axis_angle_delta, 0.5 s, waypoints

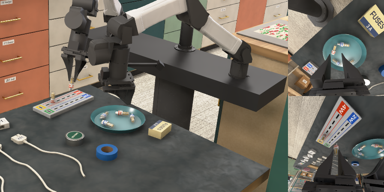R 529 -70 103, 42 15 -89, -51 86 -10, 15. L 469 118 74, -8 -14 -99, 56 81 -16, 34. Camera 1528 945 697, -74 -53 -41, -61 79 8

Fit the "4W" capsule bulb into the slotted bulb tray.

right position: -0.4 -4.6 -3.0; rotation: 0.13 0.48 -0.87 19.6; gripper: 1.1
left position: -0.3 -2.9 -2.5; rotation: 0.27 -0.33 -0.90 23.6
